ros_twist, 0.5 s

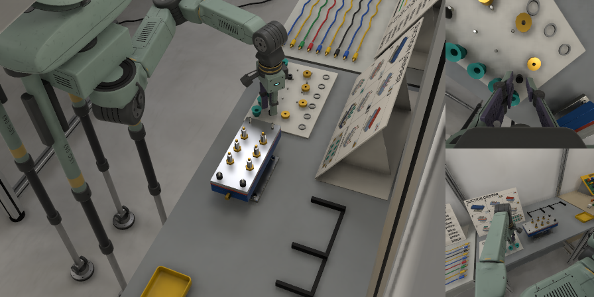R 522 292 883, 0 0 -100, 78 -62 0, 25. Base. Camera 1073 -720 2029, -39 53 -75, 85 52 -8

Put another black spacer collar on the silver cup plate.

twist: {linear: {x: 0.000, y: 0.000, z: -0.022}, angular: {x: 0.00, y: 0.00, z: 0.00}}
gripper: {position: 0.024}
cmd_vel: {linear: {x: 0.000, y: 0.000}, angular: {z: 0.000}}
